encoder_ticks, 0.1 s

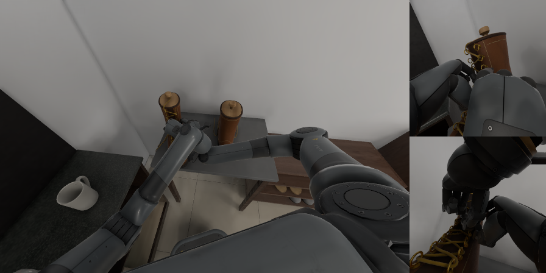R joints 48 48 -82 104 114 62 -31, 625 -33 142, 78 54 -32, 47 -16 87, 0, tips 17 39 108, 24 51 109, 6 44 69, -13 41 61. L joints 27 1 -39 96 126 93 -93, 611 3 143, 62 15 -77, -50 -68 -54, 0, tips 17 -39 108, 24 -49 109, 6 -44 67, -13 -42 60. Torso joints 633. Base. Camera 124 -20 629, 62 -17 -76, -27 -96 0
2592,2597,1111,3228,3347,2752,1698,0,17,39,108,24,51,109,6,44,69,-13,41,61,2356,2054,1600,3139,3487,3108,991,0,17,-39,108,24,-49,109,6,-44,67,-13,-42,60,633,0,0,2048

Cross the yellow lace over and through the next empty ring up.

2591,2603,1111,3229,3345,2751,1703,0,18,43,106,24,47,107,6,44,69,-13,41,61,2357,2054,1601,3137,3488,3108,991,0,18,-43,107,24,-47,107,6,-44,68,-13,-41,60,633,0,0,2048
